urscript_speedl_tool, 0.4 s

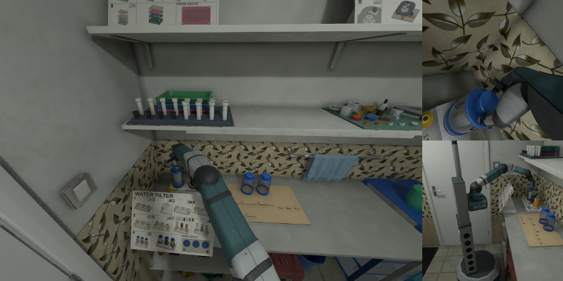R -245 650 746, 0 100 1, -48 -1 88, 29, tips 14 15 125, 15 75 126, 7 44 69. Base. Camera 847, 0 50 86, 100 0 0

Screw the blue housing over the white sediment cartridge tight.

speedl(in_tool([0.000, 0.000, 0.001, 0.01, 0.01, 0.02]), a=5)
rq_move(159)
set_thumb([-0.020, -0.024, 0.002])
set_index([0.013, 0.023, 0.002])
set_middle([0.000, 0.000, 0.000])
set_base([0.000, 0.000, 0.000])
